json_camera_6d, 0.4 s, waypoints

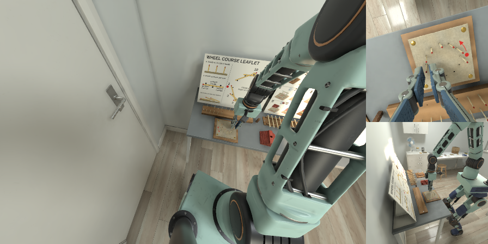R 291 19 680, 1 54 84, -98 -18 13, 12. Camera 648, 0 -54 -84
{"arm": {"position": [0.291, 0.019, 0.680], "rotation": [-0.220, 0.820, -0.529, -0.975, -0.179, 0.128], "gripper": 0.012}}

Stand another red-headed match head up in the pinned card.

{"arm": {"position": [0.291, 0.016, 0.678], "rotation": [-0.219, 0.819, -0.530, -0.976, -0.178, 0.128], "gripper": 0.012}}
